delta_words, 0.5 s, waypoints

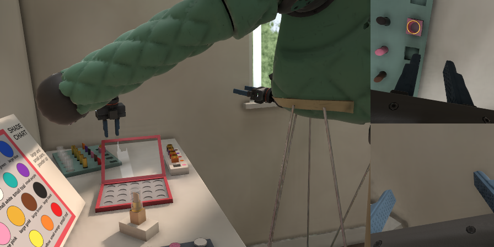R 262 152 1445, -79 -17 58, 59 -1 80, 110. L -318 277 1208, -10 98 18, 88 0 47, 33. Base. Camera 1155, -1 20 98, 100 5 0

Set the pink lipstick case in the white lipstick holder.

R right 0 L left 53 down 19 away 19 tipaway 2 ccw 2 tipleft 2 B500500500
